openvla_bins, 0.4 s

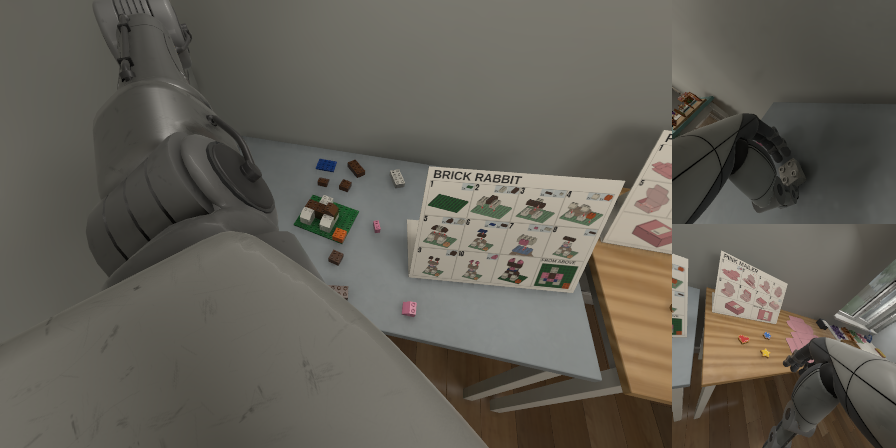R 658 298 292, 0 57 82, 83 -46 32, 104, tips 9 -10 133, 25 112 135, 7 113 135, -11 113 131. L -377 -11 907, 0 57 82, 74 -55 39, 42, tips 14 -22 134, 25 -80 136, 7 -80 135, -11 -43 71. Base. Head 55 55. Camera 766, 0 -57 -82

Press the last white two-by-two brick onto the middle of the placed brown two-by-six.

128 128 128 128 128 128 255 128 128 128 128 128 128 128 128 128 128 128 128 128 129 130 128 128 128 102 128 128 128 128 128 128 128 128 128 128 128 128 128 128 128 128 128
